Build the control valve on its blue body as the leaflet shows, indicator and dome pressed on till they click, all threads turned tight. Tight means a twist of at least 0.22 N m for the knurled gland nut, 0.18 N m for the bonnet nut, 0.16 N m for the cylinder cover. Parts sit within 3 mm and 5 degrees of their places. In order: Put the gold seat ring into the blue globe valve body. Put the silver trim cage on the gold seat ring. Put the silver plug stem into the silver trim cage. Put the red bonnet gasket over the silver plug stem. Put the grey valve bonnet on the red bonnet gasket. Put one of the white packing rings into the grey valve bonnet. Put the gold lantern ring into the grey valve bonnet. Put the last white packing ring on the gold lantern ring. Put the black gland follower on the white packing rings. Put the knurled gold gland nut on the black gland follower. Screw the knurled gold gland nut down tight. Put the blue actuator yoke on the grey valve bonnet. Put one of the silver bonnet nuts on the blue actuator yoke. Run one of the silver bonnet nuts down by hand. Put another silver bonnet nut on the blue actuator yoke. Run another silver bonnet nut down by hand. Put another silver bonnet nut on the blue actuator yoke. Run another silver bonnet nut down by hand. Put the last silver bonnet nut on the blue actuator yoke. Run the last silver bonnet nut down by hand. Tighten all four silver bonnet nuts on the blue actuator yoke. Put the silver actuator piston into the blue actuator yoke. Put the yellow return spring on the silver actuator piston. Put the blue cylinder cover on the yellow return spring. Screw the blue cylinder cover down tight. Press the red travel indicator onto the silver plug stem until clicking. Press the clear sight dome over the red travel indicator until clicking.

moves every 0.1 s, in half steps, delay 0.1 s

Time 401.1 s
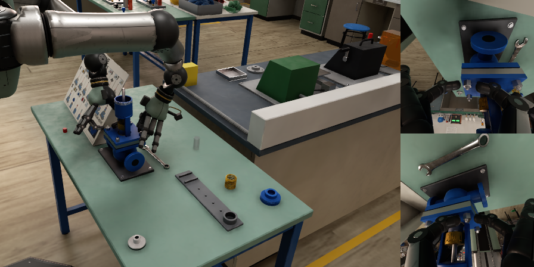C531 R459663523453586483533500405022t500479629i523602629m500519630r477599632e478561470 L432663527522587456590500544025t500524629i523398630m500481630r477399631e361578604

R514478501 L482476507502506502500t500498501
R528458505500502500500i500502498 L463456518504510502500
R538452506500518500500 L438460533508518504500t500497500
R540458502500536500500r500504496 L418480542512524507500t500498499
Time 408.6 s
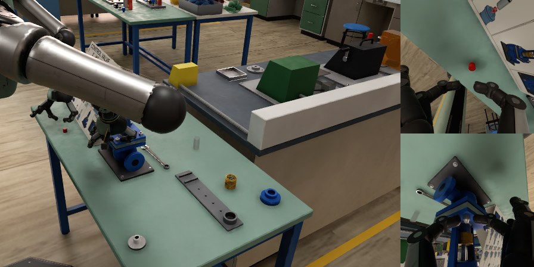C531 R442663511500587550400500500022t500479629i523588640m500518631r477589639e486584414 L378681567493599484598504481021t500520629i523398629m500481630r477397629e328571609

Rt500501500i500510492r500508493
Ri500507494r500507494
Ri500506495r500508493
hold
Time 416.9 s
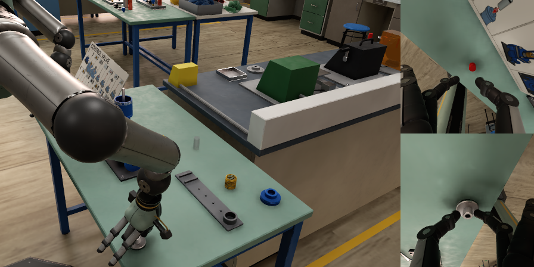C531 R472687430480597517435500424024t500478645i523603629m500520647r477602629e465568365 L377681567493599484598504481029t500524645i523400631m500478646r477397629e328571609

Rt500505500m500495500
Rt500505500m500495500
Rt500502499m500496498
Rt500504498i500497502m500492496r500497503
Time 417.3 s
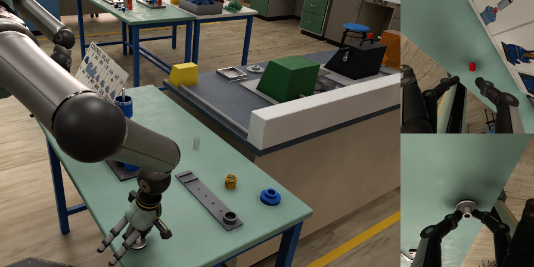C531 R472687430480597517435500424016t500482645i523603629m500516647r477602629e465568365 L377681567493599484598504481029t500524645i523400631m500478646r477397629e328571609

Rt500507496i500494505m500487494r500494505
Rt500508497i500494505
R498496500i500494505m500488496r500494505
R498492500i500494505r500494505
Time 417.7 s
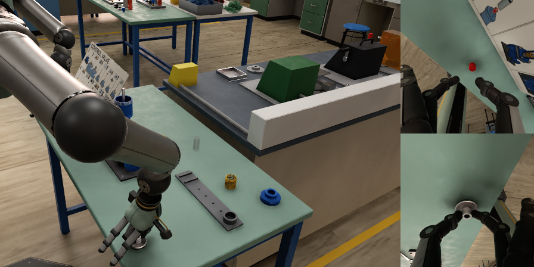C531 R472687430480597517435500424014t500483644i523597633m500515646r477597634e465568365 L377681567493599484598504481029t500524645i523400631m500478646r477397629e328571609

R498484500i500493505r500493505
R498476500t500508497i500493505
R498474500i500494504r500495503
R498480500i500494504r500494504
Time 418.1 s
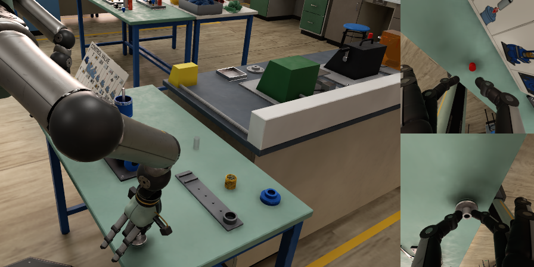C531 R472684430481597517434500424014t500483644i523591639m500514646r477591639e464567363 L377681567493599484598504481029t500524645i523400631m500478646r477397629e328571609

R498488500r500493504
hold
hold
Rr500498501
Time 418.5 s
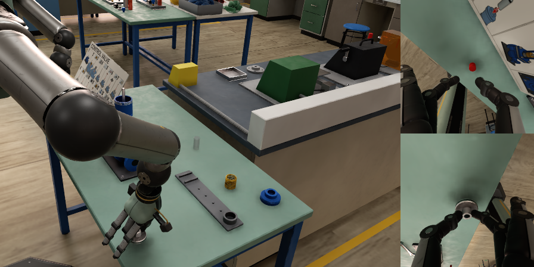C531 R471681430480597517435500424014t500483644i523585642m500515646r477583643e463566363 L377681567493599484598504481029t500524645i523400631m500478646r477397629e328571609

Rr500497501
R495490514
R490474540
R487460557r500497501
R487458563500500502500e531500531
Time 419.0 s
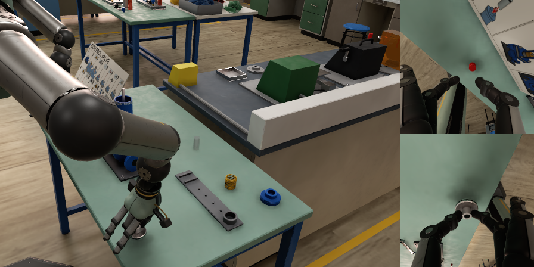C531 R471679434480597517435500424014t500483644i523585642m500515646r477580644e464566364 L377681567493599484598504481029t500524645i523400631m500478646r477397629e328571609

R485456565e536494540
R485450571e536496542
R482446573
R482440579
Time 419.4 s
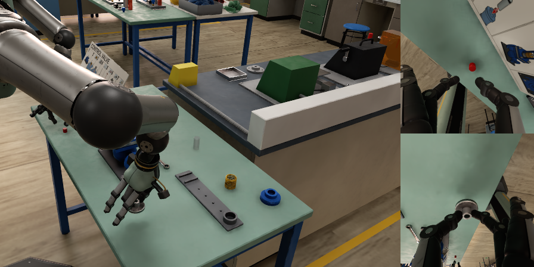C531 R468669449480596517435499424014t500483644i523585642m500515646r477578645e471565371 L377681567493599484598504481029t500524645i523400631m500478646r477397629e328571609

R482434583498498502500
R480430583
R480428581
R480426579
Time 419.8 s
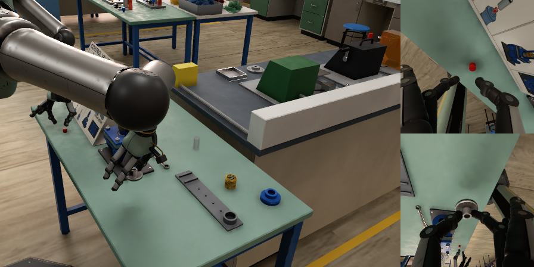C531 R464655467479596516435498424014t500483644i523585642m500515646r477578645e480564385 L377681567493599484598504481029t500524645i523400631m500478646r477397629e328571609

R480424575500500502500e532466576
R480420575e528444577
R480420573e522440575
R478420573e514432575
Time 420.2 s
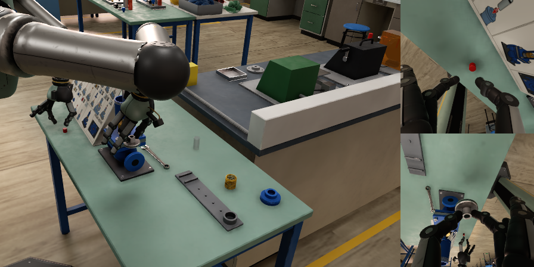C531 R459638484478596515435497424014t500483644i523585642m500515646r477578645e487556401 L377681567493599484598504481029t500524645i523400631m500478646r477397629e328571609

R476424573e508436574
R474428575e504450576
R470432581e498446582 L500498498
R468440587e490438588
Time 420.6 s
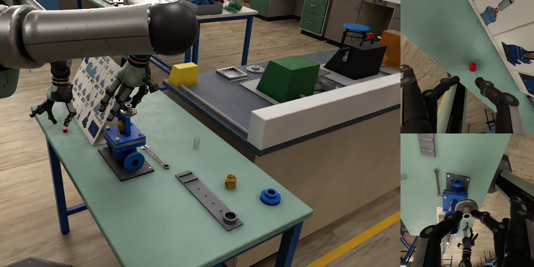C531 R455624498478596515435497424014t500483644i523585642m500515646r477578645e489543418 L377681567493599484598504481029t500524645i523400631m500478646r477397629e328571609

R468450589502500500500e484452589
R468456591e482468591
R474472573
R486494537
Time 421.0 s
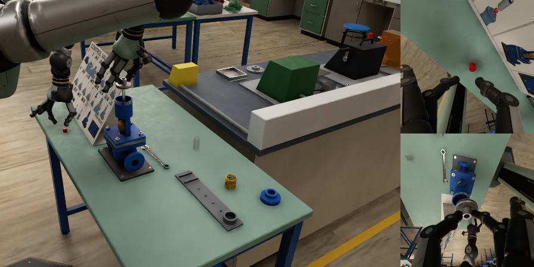C531 R447610520478596515435497424014t500483644i523585642m500515646r477578645e485532438 L377681567493599484598504481029t500524645i523400631m500478646r477397629e328571609

R496506510
hold
hold
hold
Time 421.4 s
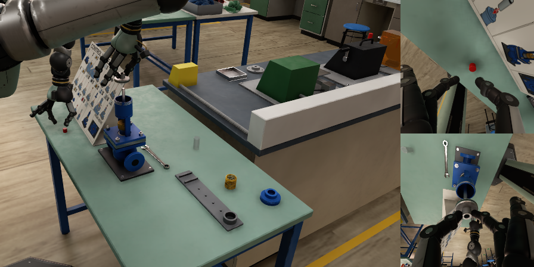C531 R445610526478596515435497424014t500483644i523585642m500515646r477578645e484531443 L377681567493599484598504481029t500524645i523400631m500478646r477397629e328571609

hold
hold
hold
hold
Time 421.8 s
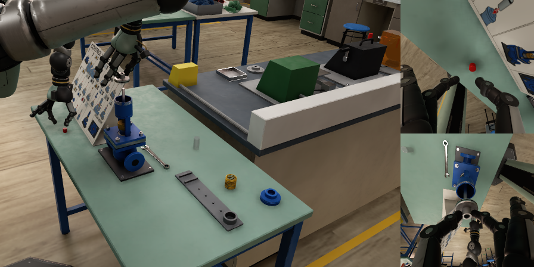C531 R445610526478596515435497424014t500483644i523585642m500515646r477578645e484531443 L377681567493599484598504481029t500524645i523400631m500478646r477397629e328571609

hold
hold
R498498496
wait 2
R502514494
R504528494
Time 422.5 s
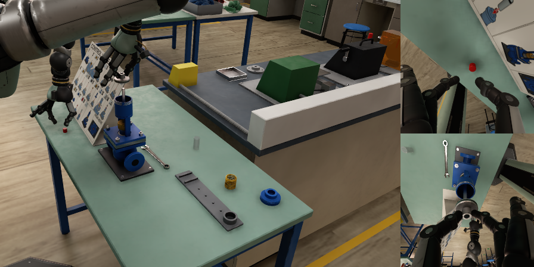C531 R445610526478596515435497424014t500483644i523585642m500515646r477578645e484531443 L377681567493599484598504481029t500524645i523400631m500478646r477397629e328571609

R502526496
R500514498
hold
R498498496
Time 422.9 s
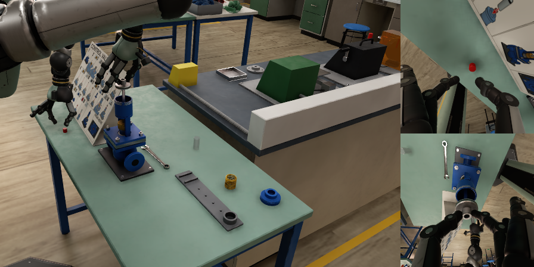C531 R446615525478596515435497424014t500483644i523585642m500515646r477578645e485535444 L377681567493599484598504481029t500524645i523400631m500478646r477397629e328571609

hold
hold
hold
R500502498
R500506498
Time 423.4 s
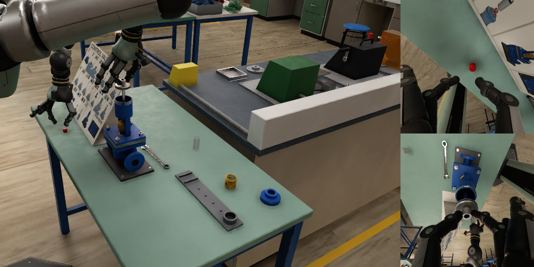C531 R446615525478596515435497424014t500483644i523585642m500515646r477578645e485535443 L377681567493599484598504481029t500524645i523400631m500478646r477397629e328571609

R498508496
R498506496
R500506496
R500506496
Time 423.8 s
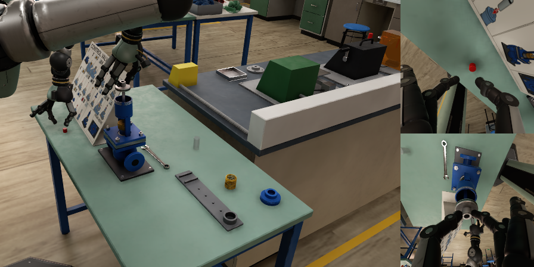C531 R445617525478596515435497424014t500483644i523585642m500515646r477578645e486536444 L377681567493599484598504481029t500524645i523400631m500478646r477397629e328571609

hold
hold
hold
R498520496
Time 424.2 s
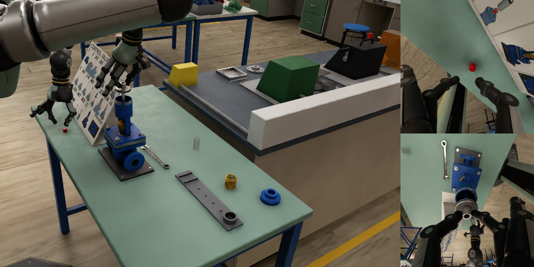C531 R446618525478596516435497424014t500483644i523585642m500515646r477578645e486536444 L377681567493599484598504481029t500524645i523400631m500478646r477397629e328571609

R498538496
R498536496
R500524496
R498518496
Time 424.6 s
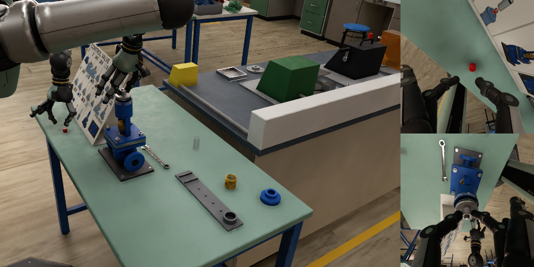C531 R445624525478596515435497424014t500483644i523585642m500514646r477578645e486540445 L377681567493599484598504481029t500524645i523400631m500478646r477397629e328571609

R498516496
hold
hold
hold
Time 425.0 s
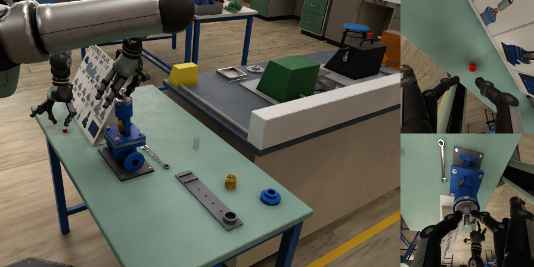C531 R445628525478596516435497424014t500483644i523585642m500514646r477578645e487542445 L377681567493599484598504481029t500524645i523400631m500478646r477397629e328571609

Rt500504499m500494498
R498500496t500501500m500499500
Rt500499500m500501500
hold
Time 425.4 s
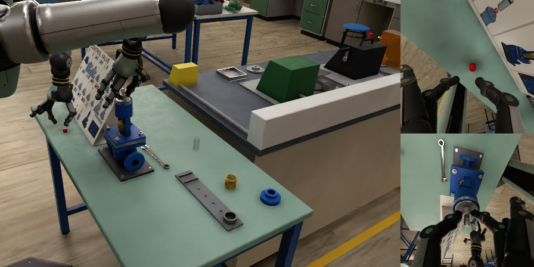C531 R445628525478596516435497424016t500482645i523585642m500515647r477578645e487542445 L377681567493599484598504481029t500524645i523400631m500478646r477397629e328571609

Rt500499500m500501500
R500498498m500501500
Rt500495500i500501499m500505500r500502499
Rt500494500i500509494m500508500r500512494
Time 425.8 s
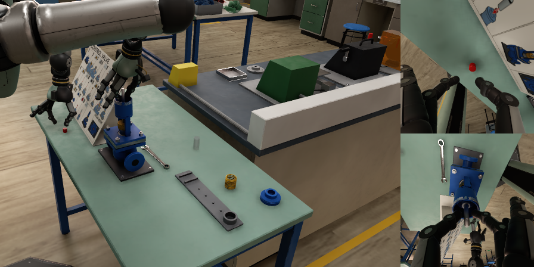C531 R445628525478596516435497424018t500480645i523585642m500516647r477578645e487542445 L377681567493599484598504481029t500524645i523400631m500478646r477397629e328571609

Ri500510493r500517491
Ri500511492r500516490
Ri500509493r500513491
Ri500508493r500510492
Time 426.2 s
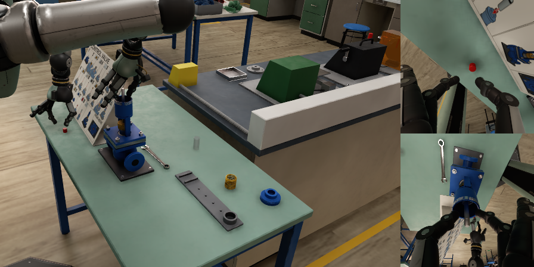C531 R445628525478596516435497424030t500475645i523595636m500523647r477593637e487542445 L377681567493599484598504481029t500524645i523400631m500478646r477397629e328571609

Ri500506495
hold
Ri500502498r500502498
Ri500501499
Rt500499500
R500480496t500495500m500503500
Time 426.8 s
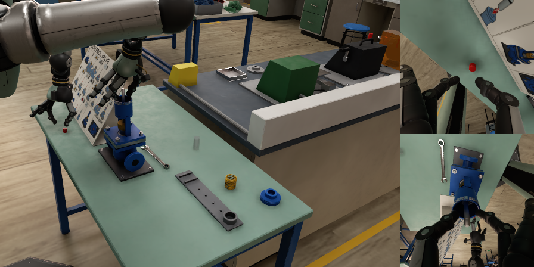C531 R445628525478596516435497424031t500475645i523602630m500524647r477602630e487542445 L377681567493599484598504481029t500524645i523400631m500478646r477397629e328571609

R500450496t500491500m500507500e494468494
R510438492500504500500t500490500m500509500
R533450488500512500500t500493500
R557478477498520498500
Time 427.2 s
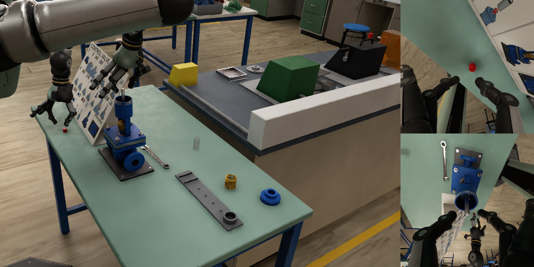C531 R447620525478596516434497425043t500469645i523602629m500529647r477602629e486537443 L377681567493599484598504481029t500524645i523400631m500478646r477397629e328571609

R578512466498526498500
R590534462498530498500
R590548460496532496500
R586556462496532496500
